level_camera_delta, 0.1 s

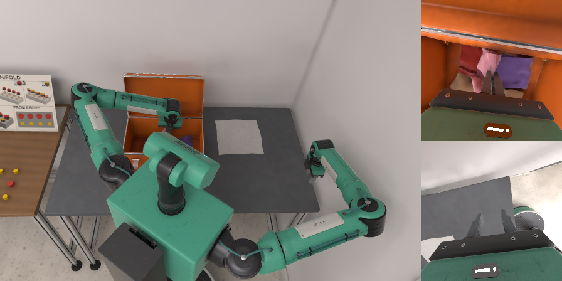R 546 1163 781, 9 100 1, 1 1 -100, 42. L -124 1200 1040, -14 97 19, 99 14 4, 4. Base. Camera 1329, 6 77 64, 100 -8 0

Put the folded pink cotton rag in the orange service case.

R500500500500500500500 L516510502498500500501 B500500500
